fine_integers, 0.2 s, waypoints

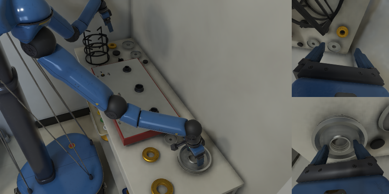R 606 -547 38, 25 0 -97, 0 100 0, 79. L 535 535 174, 25 0 -97, 0 100 0, 94. Base. Camera 108 -1037 1007, 31 66 -68, 92 -40 4
60558,-54747,3824,-57,28928,-25,7900,53459,53509,17422,-30,28912,49,9400,0,0,0

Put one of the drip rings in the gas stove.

60553,-54739,3811,-52,28927,-30,3900,53427,53470,17439,-33,28960,42,9400,-21,-34,2
